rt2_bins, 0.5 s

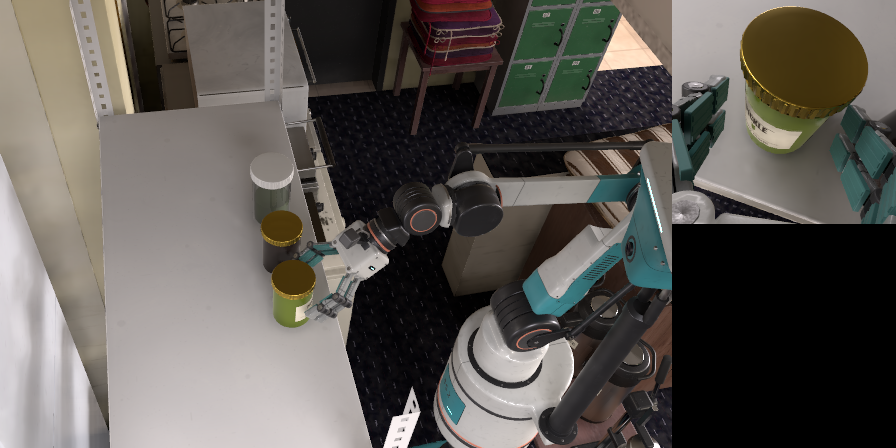R 558 16 419, 79 12 -61, 15 -99 0, 95. Camera 772 734 1502, -22 -61 -76, -97 25 8

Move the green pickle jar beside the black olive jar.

0 63 119 151 128 128 128 54
